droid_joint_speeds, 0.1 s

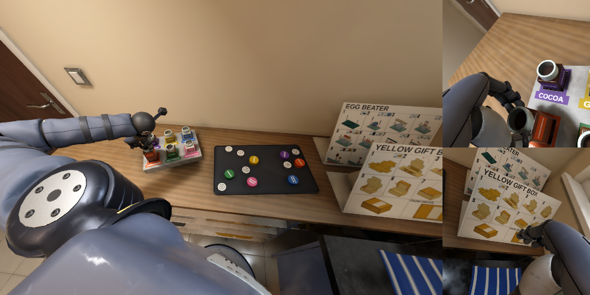R joints 58 105 -32 132 -86 73 -146, 378 -380 370, 0 0 -100, 100 0 0, 96, tips 15 -12 123, 21 106 124, 4 106 125, -13 107 122, -28 104 102. L joints 94 106 -116 126 43 -92 123, 284 558 123, 0 0 -100, 10 -100 0, 30, tips 15 -23 124, 24 -68 125, 6 -69 125, -10 -42 56, -22 -41 51. Torso joints 838. Base. Head 34 50. Camera 114 43 635, 53 35 -77, 55 -83 0

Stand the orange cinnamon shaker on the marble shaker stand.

[0.00, 0.00, 0.00, 0.00, 0.00, 0.00, 0.00, 0.00, 0.000, 0.000, 0.000, 0.000, 0.000, 0.000, 0.000, 0.000, 0.000, 0.000, 0.000, 0.000, 0.000, 0.000, 0.000, -0.04, -0.05, -0.06, -0.03, -0.03, 0.06, 0.08, 0.83, 0.000, 0.000, 0.000, 0.000, 0.000, 0.000, 0.000, 0.000, 0.000, 0.000, 0.000, 0.000, 0.000, 0.000, 0.000, 0.000, 0.000, 0.000, 0.00, 0.00, 0.00]
